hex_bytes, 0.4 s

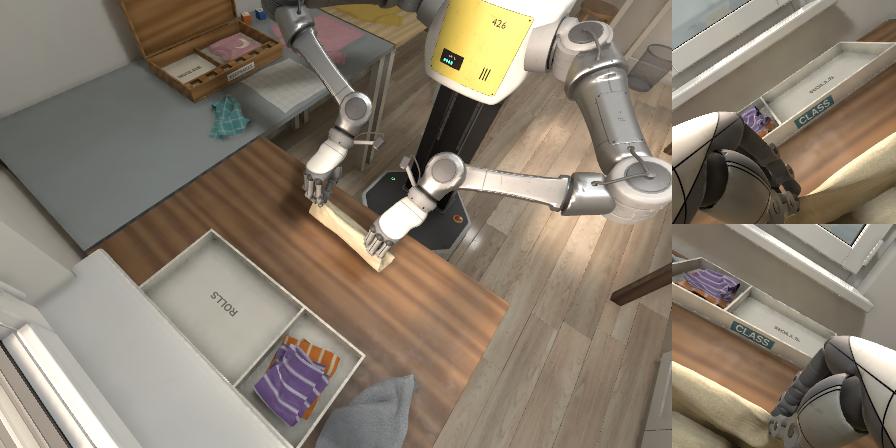R 8 678 532, -2 99 -17, -71 -13 -69, 0, tips 18 49 132, 20 62 137, 6 56 134, -11 52 131. L 134 679 402, -17 99 -2, 71 13 70, 0, tips 18 -49 132, 25 -61 136, 6 -58 134, -11 -55 131. Base. Camera 774, 5 83 56, 100 -6 0

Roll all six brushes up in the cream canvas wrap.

8036C28146DD80A7E3FFF8008008008008008008008008008008008007F593C81A90E802817FFF800800800800800800800800800800800800800800800
